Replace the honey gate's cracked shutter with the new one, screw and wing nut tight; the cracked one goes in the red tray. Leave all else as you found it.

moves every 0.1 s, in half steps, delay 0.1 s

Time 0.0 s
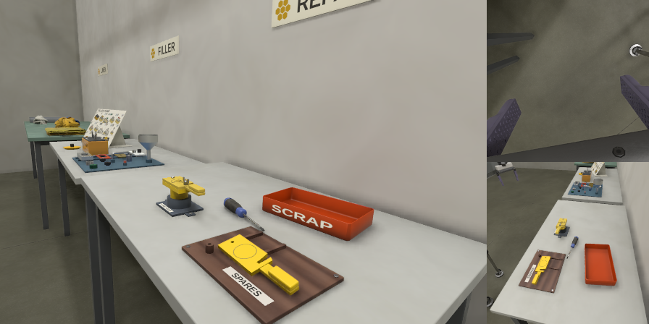C511 R337510413510599509499509400110e265476351

hold
B502498500
B508493500
B516486500
B525479500
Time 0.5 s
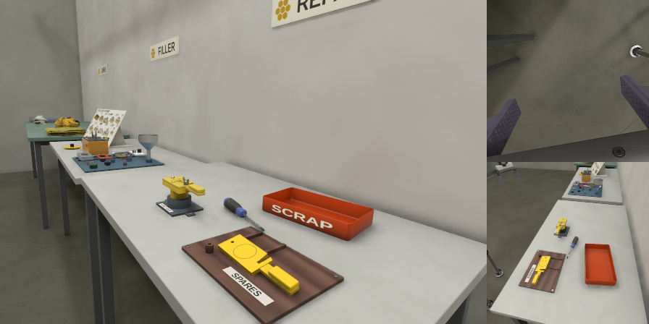C511 R340509413510599509499509400110e267476351

B532473501
B538469501
B542465501
B545462501
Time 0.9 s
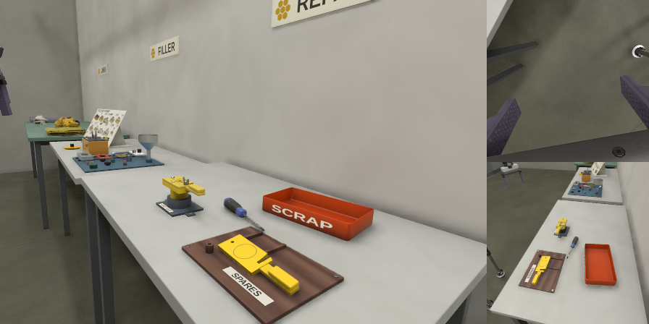C511 R359510417510599509499509400110e284476354

B546460501
B546460500
B545462500
B543464501
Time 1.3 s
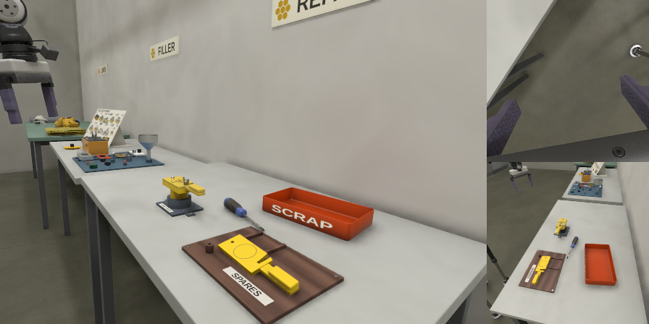C511 R382510421510599509499509400110e310476358

B539467501
B533472501
B526478500
B519484500
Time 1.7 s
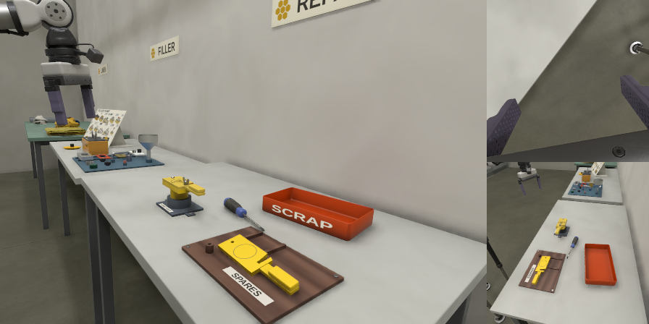C511 R406510425510599509499509400110e332476363

B511490500
hold
hold
hold
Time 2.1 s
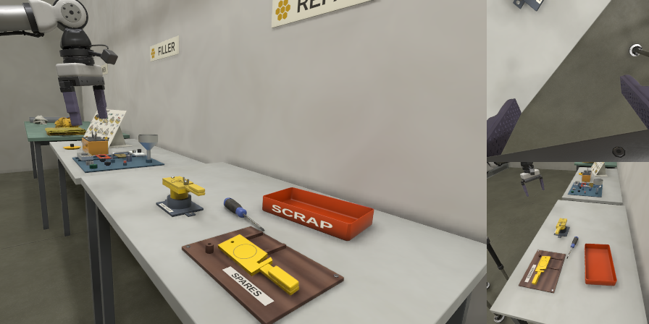C511 R411510426510599509499509400110e339476364

hold
hold
hold
hold
R516506503503496497500
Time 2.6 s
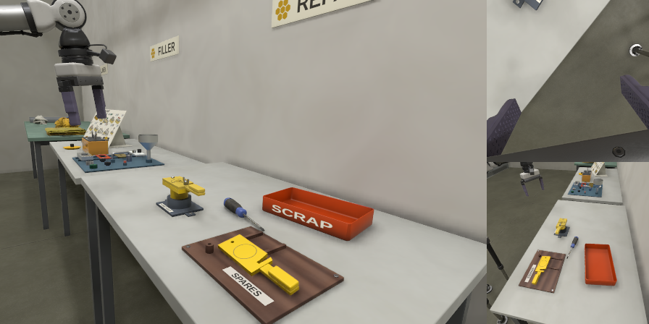C511 R411510426510599509499509400110e339476364

R533512508504490493500
R553518513505482488500
R570524517508476485500
R582528520509474481500
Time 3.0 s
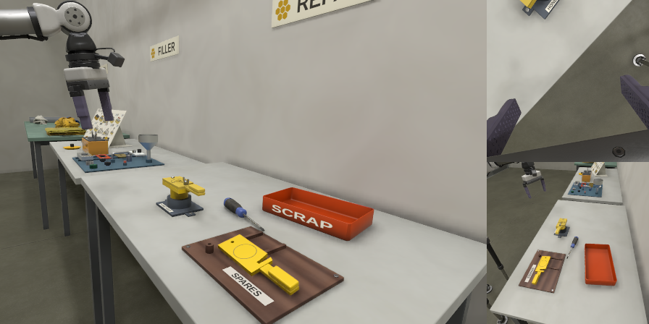C511 R417512428514598512507511401110e340477366

R585528519509472478500
R586528521509472478500
R587528519507472477500
R587528519507472477500
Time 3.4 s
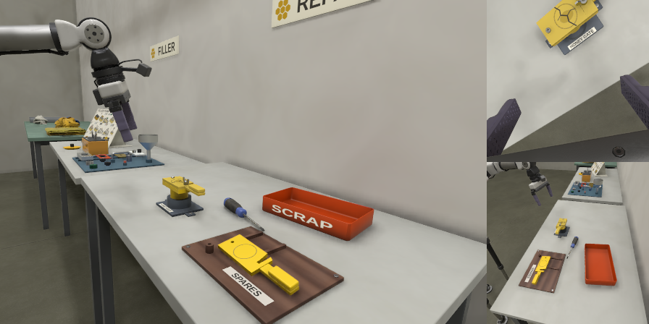C511 R433517431524595521527514405110e344479374

R586528521506474476500
R586528521504474474500
R586528521504474474500
R583526518504476474500
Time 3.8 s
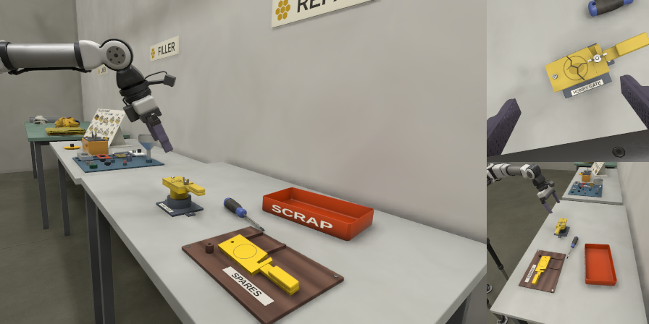C511 R455524436536588531551510414110e351483384

R576524517503478476500
R559520515502484483500
R539514511502490489500
R520506505501494493500
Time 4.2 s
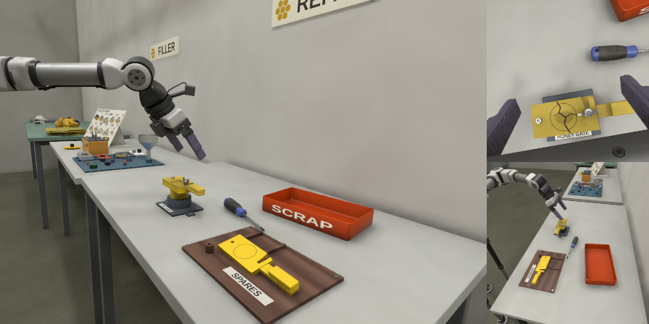C511 R471530440544581539565502424110e358488392

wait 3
R500500500
hold
hold
R497504497503512511460
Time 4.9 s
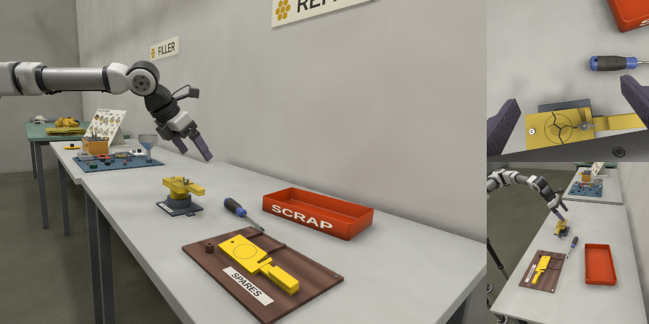C511 R473530440545579540567500425110e359490394

R497508495506528524460
R495512490508550536460
R491516489508566548500
R489518485506578554500
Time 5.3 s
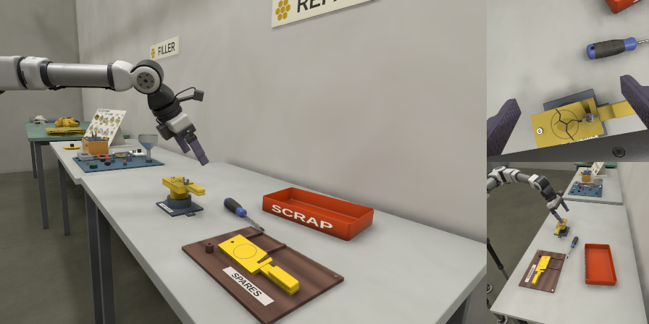C511 R473532439540585535548513413110e362485395

R489518485501584552460
R488518484498588547460e542486525
R488518484495590544461e544494526
R489518485489588539500
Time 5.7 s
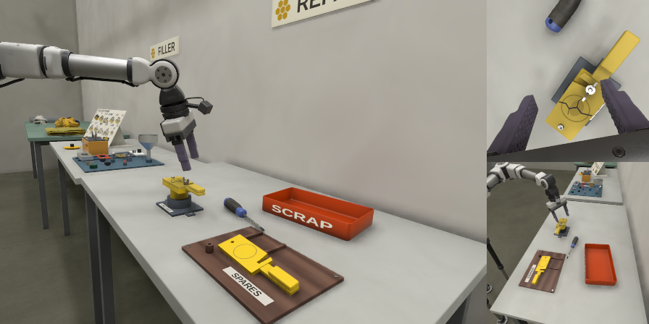C511 R470536436522596518482522404070e370478400

R491514486486582533500
R492510488487566523500
R494508492489546515500
R496504496495524509500
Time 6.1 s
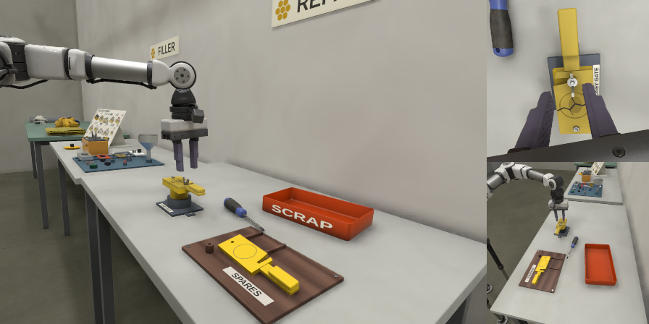C511 R468539433504600502428504431032e379478405

hold
R500500500
hold
hold
R501516501499500499500
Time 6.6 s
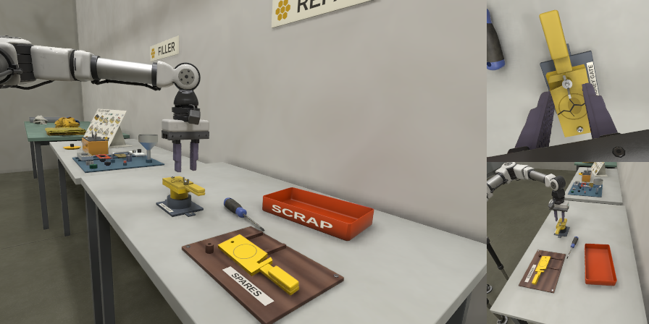C511 R467540432500600500421500439032e381478406

R501530501
R501536501500500497500
R501532499500500497500
R501520499499500499500
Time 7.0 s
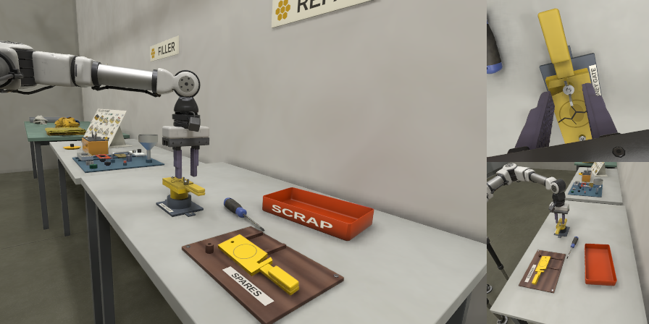C511 R468545433501600499420500439032e381481406

R500506500
hold
R500500500500500500468
hold
R500500500
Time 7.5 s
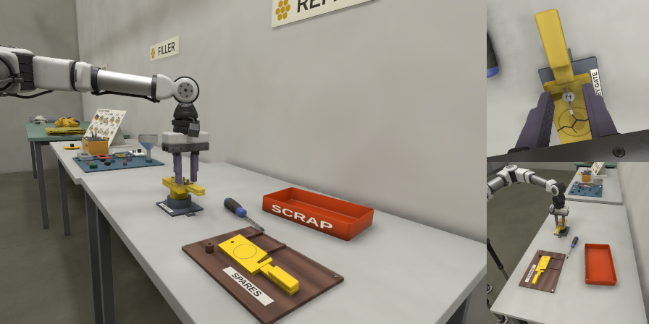C511 R468548432502600498420500439032e381482406

hold
hold
hold
hold
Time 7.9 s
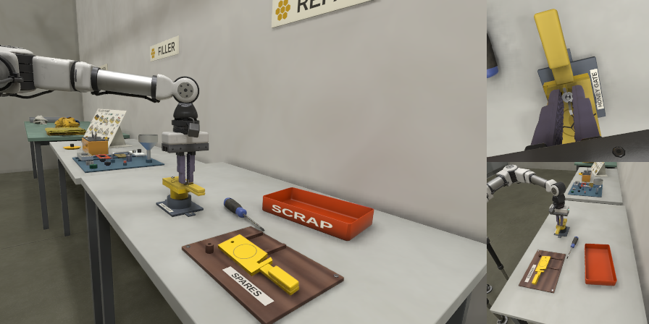C511 R468548432501600498420500439011e381482406

hold
R501500501500456500500
R501498501500412500500
R501498501500396500500
R501498501499394501500
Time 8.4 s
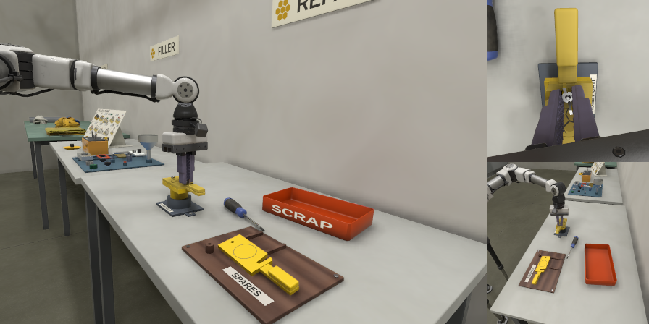C511 R468548432502600499443500418011e381481406

R500498500499394501500
R500498500499394501500
R500498500499394501500
R500498500499394501500
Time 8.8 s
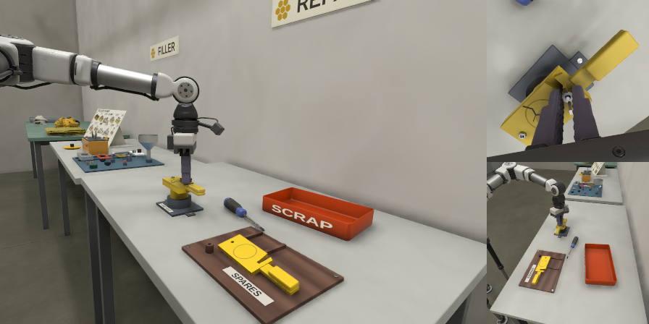C511 R468548432501600499519499402011e381477405

R500498500499396501500
R500498500500396500500
R500498500500396500500
R500498500499396501500
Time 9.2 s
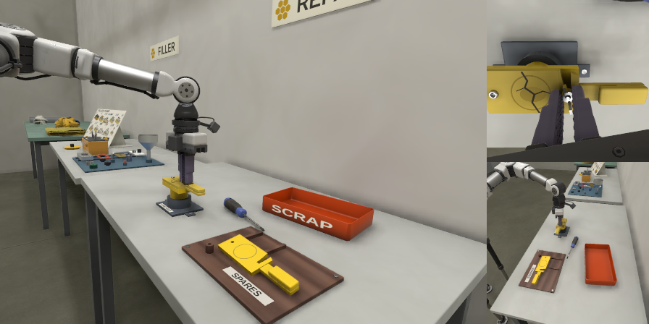C511 R468548433501600499584499445011e383472405

R501498499499394501500
R501498499499394501500e500500500
R501498499499396501500e497514503
R501498499499396501500
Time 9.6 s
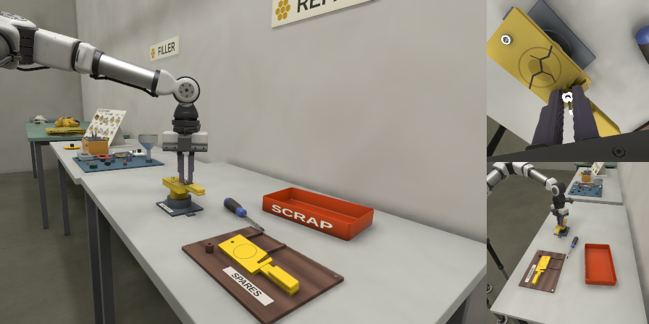C511 R468548433501600499598500521011e384469404

R501498499500396503500e506490500
R503498500500394503500e502508504
R503498500499394501500
R503498500499402499500
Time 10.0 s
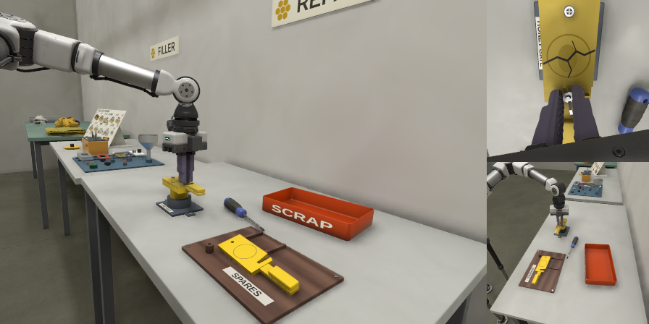C511 R467548432500600499554501584011e384469404

R503498500499440499500
hold
hold
R503498500500500500500
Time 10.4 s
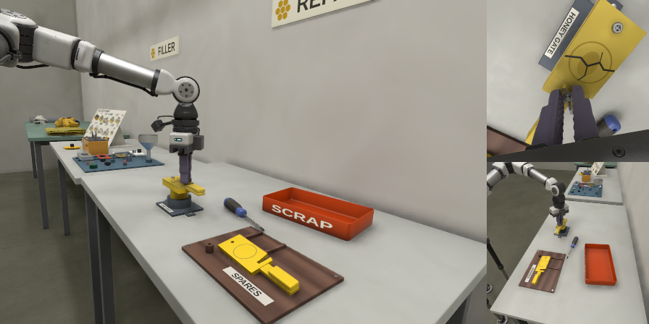C511 R467548432501600498510501599011e384467403

hold
hold
R504498501499500499539
hold
hold
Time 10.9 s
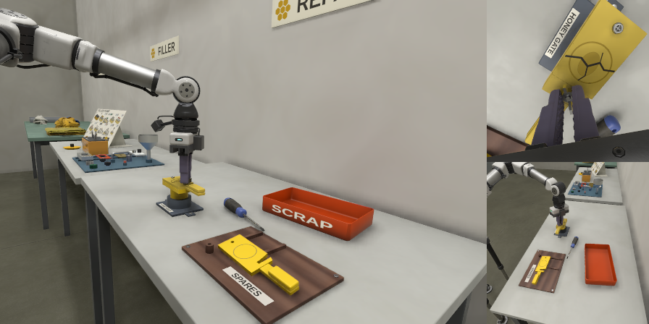C511 R467548432500600498509502600011e385467404

hold
hold
hold
R499500499
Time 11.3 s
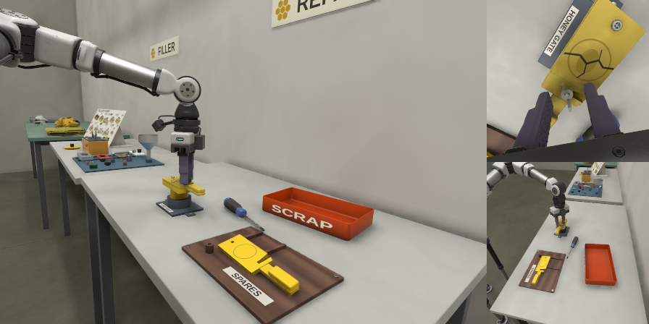C511 R468547432501600498509502600043e385467404

hold
hold
hold
R500482500
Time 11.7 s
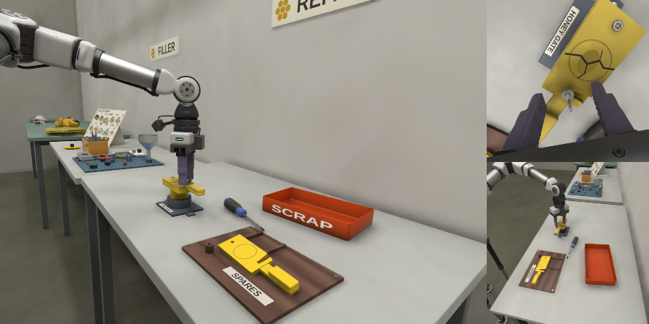C511 R468547432501600498509502600050e385467404

R504462501499504499515
R525452511491520492500
R545452522482538487500e524532521
R558470528478550480500
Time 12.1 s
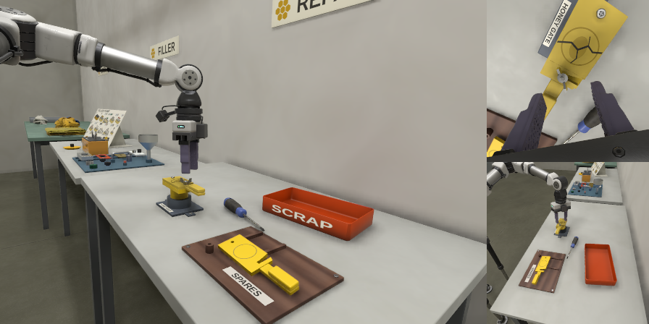C511 R471539434504600493520506598050e385466404

R565492529476558473500
R562520526477560469500
R557542524480558466500
R551556521482554463500
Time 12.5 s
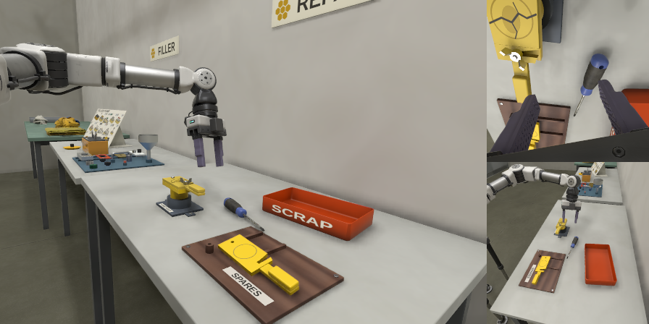C511 R485539440517594471561513579065e395480411

R545560519487548464500
R533548514491536471500
R523532510495524479500
R512516505497512489500
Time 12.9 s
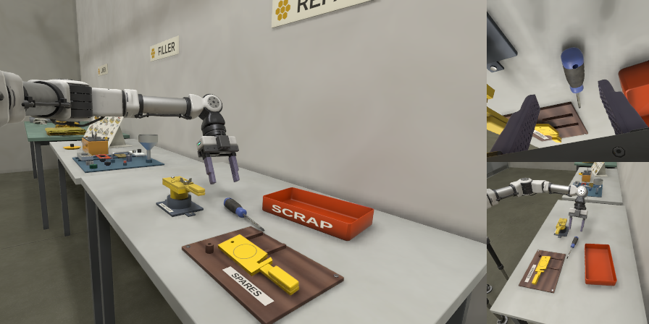C511 R493550443526586456583503556065e405497415

hold
hold
hold
hold
R508510491
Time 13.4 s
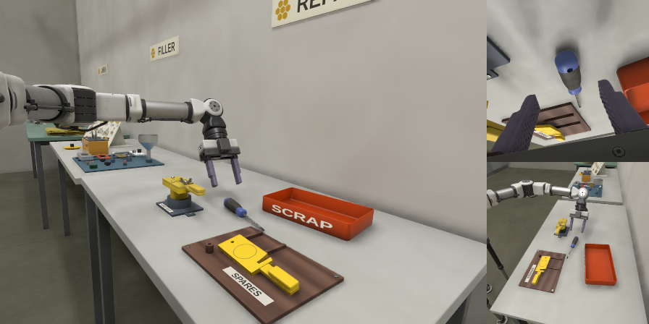C511 R494552444528584453586500552065e407500415

R516520479
R521532471
R524538468
R521540473
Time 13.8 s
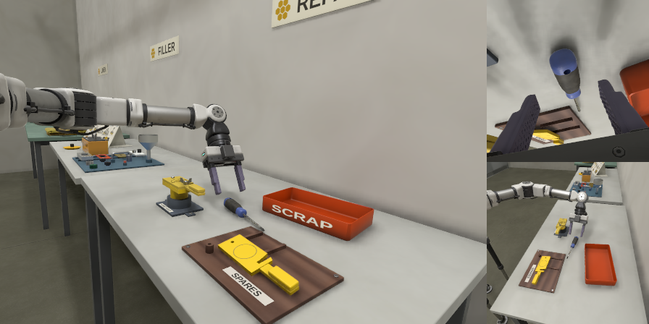C511 R497556440528584453586500552065e407502415

R515540481
R507536490
R503530494
R501516499
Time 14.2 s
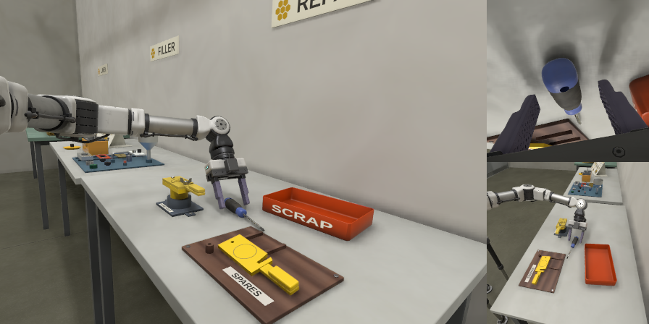C511 R501565436528584453586500552065e408506415

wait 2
R500500500500500500460
R500500500500500500460
R500500500500500500460
hold
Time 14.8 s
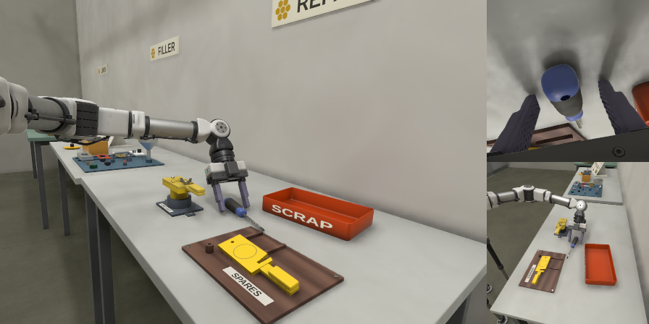C511 R501566435528584453586500552065e408507414

R500500500500500500460
R500500500500500500463
hold
hold
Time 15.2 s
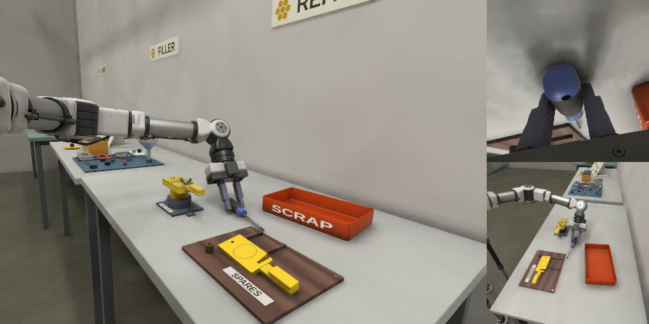C511 R501566435528584453586500552030e408507414

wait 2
R500484500
R500462500501500499500
R497438500505502497500
R490420502509508492500
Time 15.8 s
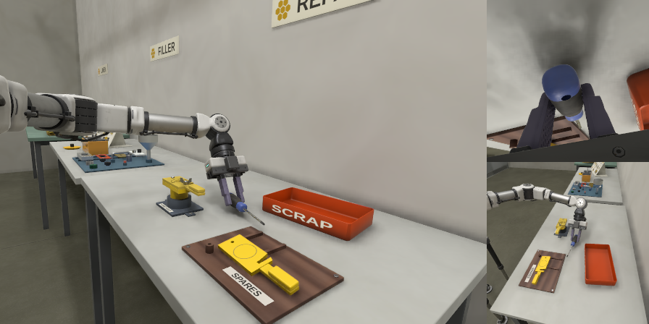C511 R501561435529584454586499551030e408505415

R478412507520518483500
R469412510531526474500
R462422512539532471500e425482484
R460434515545534471500
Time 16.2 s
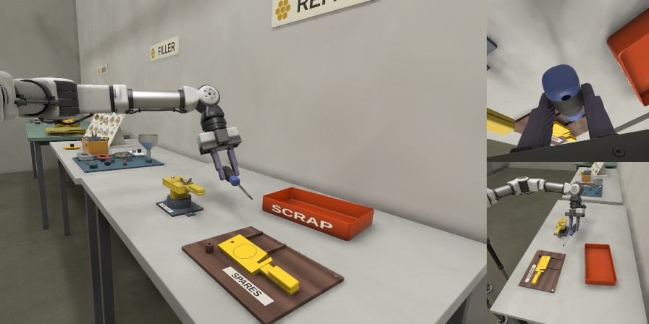C511 R496542437535587466591477536030e398497413

R460442515547536472500
R460442515550536475500
R460442515551536476500
R458440514551536479500
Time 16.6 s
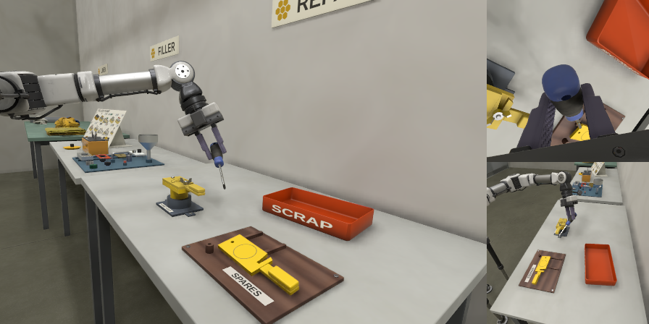C511 R487529441547587488588452497030e382495408

R458440514553536483500
R457440515555534487500
R457444515556532488500
R457448515556532488500
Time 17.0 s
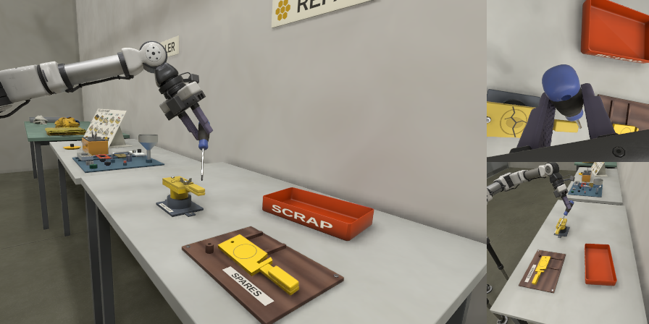C511 R477516444558581509575452455030e368495400

R454456515556532491500
R451466515558530495500
R450484514556526497500
R450502514551522500500
